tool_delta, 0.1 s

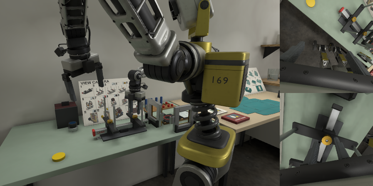R -30 332 886, -1 100 0, 85 1 -53, 40. L -186 129 559, 4 97 26, 59 -23 77, 110. Base. Camera 450, 0 24 97, 100 1 0

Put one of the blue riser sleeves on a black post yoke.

R528493470498497505500 L500500500 B500500500
